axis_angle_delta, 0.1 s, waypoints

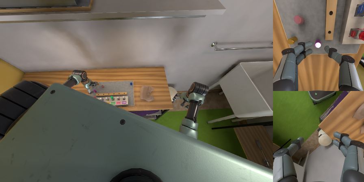R 453 -206 163, 0 0 -100, 32 95 0, 80, tips 0 -49 146, 12 48 146, -12 48 146. L 326 548 68, 0 0 -100, -94 -35 0, 32, tips 0 25 146, 12 -24 146, -12 -24 146. Base. Head 22 64. Camera 108 24 865, 40 16 -90, 37 -93 0

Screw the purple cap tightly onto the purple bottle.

right position: 0.0 0.0 0.0; rotation: 0.18 0.24 -0.95 0.7; gripper: 8.0; thumb: 0.0 0.0 0.0; index: 0.0 0.0 0.0; middle: 0.0 0.0 0.0
left position: 0.0 0.0 -2.4; gripper: 3.3; thumb: 0.0 0.0 0.0; index: 0.0 0.0 0.0; middle: 0.0 -0.1 0.0
base: 0.0 0.0 0.0
head: -0.1 0.0
